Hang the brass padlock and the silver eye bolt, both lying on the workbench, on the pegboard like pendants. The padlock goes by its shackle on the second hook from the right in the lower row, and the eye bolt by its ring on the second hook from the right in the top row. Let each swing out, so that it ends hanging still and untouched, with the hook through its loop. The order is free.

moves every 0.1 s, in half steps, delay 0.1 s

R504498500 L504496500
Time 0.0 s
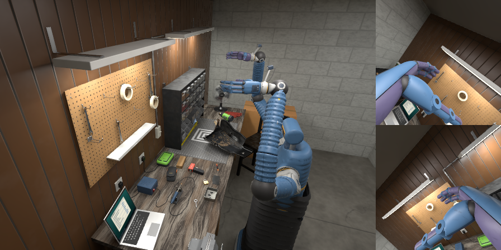C528 R594574658436505423423488563116t515473639i523611642m506611642r489611637e674682736 L559581520428507569570508571116t515527639i523389642m506389642r489389637e593681435

R506492499e477504498 L504490500e477502517
R506476499e445500491 L507478501e445498546
R502460499e426488484 L503462501e425486567
R500450500e426476480 L501450502e426474577
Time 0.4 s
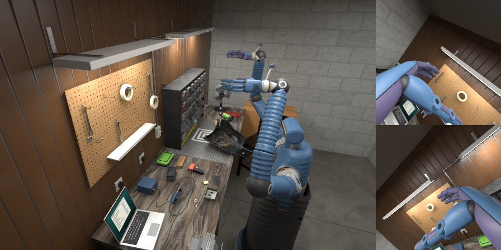C528 R594570658436505423423489563116t515473639i523611642m506611642r489612637e665681734 L559576519428507570570508571116t515527639i523389642m506389642r489388637e584679443

R503444501e428470475 L503444501e433468583
R506450499e440474477 L504450500e444470573
R506458499e452476483 L505456502e453474564
R504460500e451478481 L505460502e453476569
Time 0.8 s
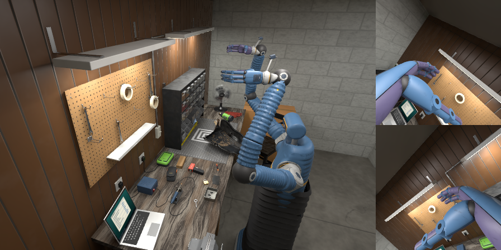C528 R594560658436505423423489563116t515473639i523611642m506611642r489612637e653674729 L559566519429507570570508571116t515527639i523389642m506389642r489388637e572672458

R503468501e448486483 L504468503e453480569
R500484500e450498484 L499484503e467492542
Re468506489
hold
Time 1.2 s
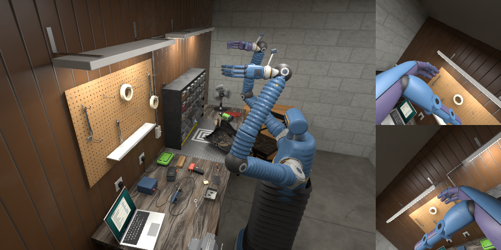C528 R593556659436505423423489563116t515473639i523611642m506611642r489612637e644672725 L558562520428507570570508571116t515527639i523389642m506389642r489388637e566669467

L507496497
hold
hold
Lr500501500
